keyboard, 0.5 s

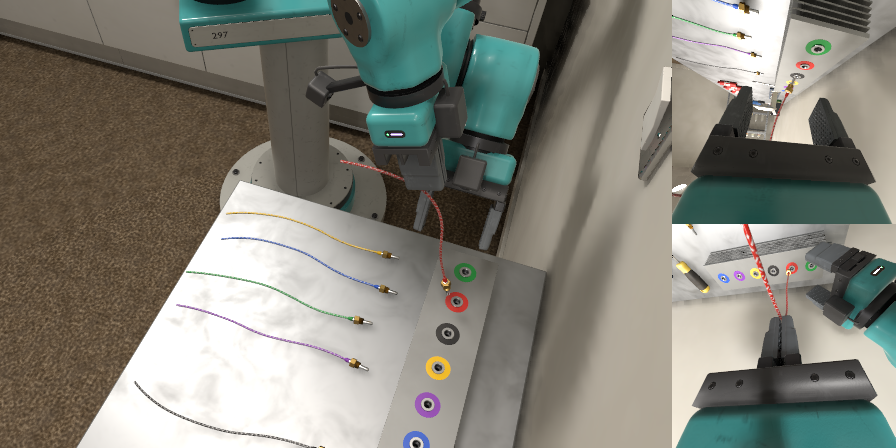R 94 457 394, 27 94 -20, 35 10 93, 1. L 149 597 427, -23 74 -63, 94 0 -34, 71. Camera 739, 0 81 59, 100 -1 0

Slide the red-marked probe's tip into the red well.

R> d1 w1 z2
